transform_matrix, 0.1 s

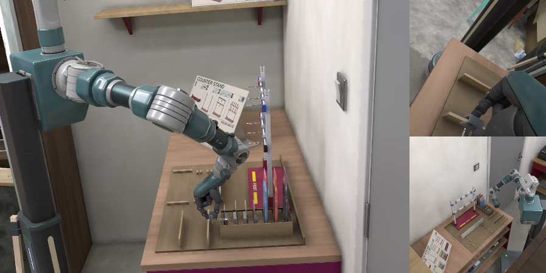R 296 -398 112, 7 -9 -99, -68 73 -11, 1, tips 15 35 124, 16 57 125, 6 45 63, -10 42 56, -22 42 51. Base. Camera -526 -1498 903, 56 75 -36, 78 -62 -8
matrix: -0.732 -0.677 0.072 0.296 -0.681 0.727 -0.089 -0.398 0.008 -0.114 -0.993 0.112; gripper: 0.001; thumb: 0.015 0.035 0.124; index: 0.016 0.057 0.125; middle: 0.006 0.045 0.063; ring: -0.010 0.042 0.056; little: -0.022 0.042 0.051
base: 0.000 0.000 0.000

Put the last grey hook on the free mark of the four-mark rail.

matrix: -0.835 -0.547 0.062 0.290 -0.551 0.828 -0.104 -0.385 0.006 -0.121 -0.993 0.129; gripper: 0.000; thumb: 0.016 0.047 0.120; index: 0.018 0.045 0.120; ring: -0.010 0.043 0.056; little: -0.022 0.042 0.050
